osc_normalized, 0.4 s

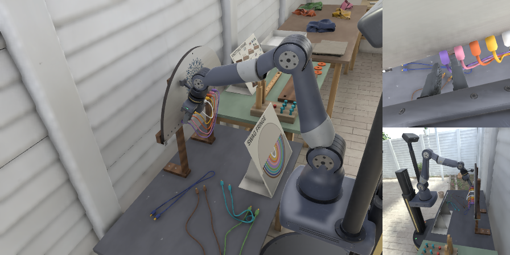R 611 -3 352, 43 -1 -90, -3 -100 0, 19. Base. Camera 28 868 1040, 45 -69 -57, -87 -48 -10

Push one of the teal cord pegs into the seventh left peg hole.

[-0.405, 0.029, -0.219, -0.014, 0.001, -0.361, 0.51, 0.000, 0.000, 0.000]
